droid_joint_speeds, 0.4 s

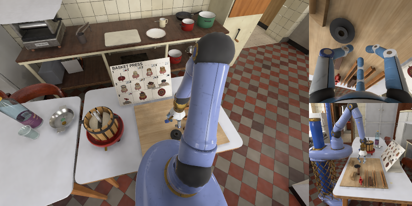R joints 21 34 6 135 -14 12 -3, 368 -83 79, 0 1 -100, 100 0 0, 34, tips 0 -28 145, 20 12 145, -20 11 145. Torso joints 579. Base. Head -13 54. Camera 11 135 833, 57 -13 -81, -22 -97 0

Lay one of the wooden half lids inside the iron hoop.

[0.00, 0.00, 0.00, 0.01, 0.00, 0.00, 0.00, 0.70, 0.000, -0.014, 0.008, 0.022, 0.013, 0.009, -0.022, 0.013, 0.009, 0.000, -0.110, 0.051, 0.007, 0.00, 0.00]
